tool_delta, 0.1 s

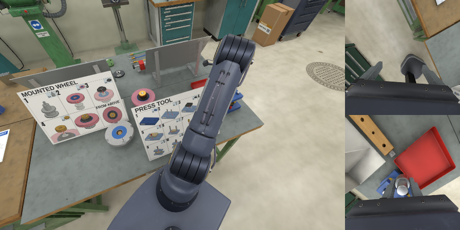R 256 600 630, 0 100 0, 21 0 98, 38. L -602 412 -208, 0 100 0, 23 0 97, 110. Base. Head -52 55. Camera 739, 0 82 58, 100 0 0

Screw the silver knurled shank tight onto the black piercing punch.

R453488491500500500462 L500500500 B500500500
